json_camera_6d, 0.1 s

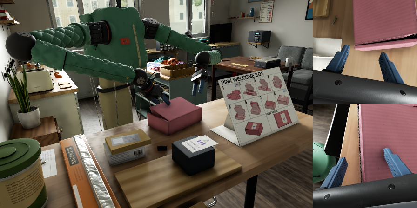R 33 -7 1194, 57 59 57, 70 1 -71, 74. L 225 -64 1214, -21 94 -25, -33 17 93, 60. Base. Camera 526, -5 -93 -36
{"right": {"position": [0.033, -0.007, 1.194], "rotation": [0.430, -0.806, 0.406, 0.699, 0.013, -0.715], "gripper": 0.074}, "left": {"position": [0.225, -0.064, 1.214], "rotation": [-0.919, -0.281, -0.276, -0.332, 0.175, 0.927], "gripper": 0.060}, "base": [0.000, 0.000, 0.000]}

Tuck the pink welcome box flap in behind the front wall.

{"right": {"position": [0.030, -0.002, 1.198], "rotation": [0.487, -0.810, 0.327, 0.727, 0.169, -0.665], "gripper": 0.074}, "left": {"position": [0.221, -0.055, 1.198], "rotation": [-0.884, -0.012, -0.468, -0.468, -0.017, 0.884], "gripper": 0.060}, "base": [0.000, 0.000, 0.001]}
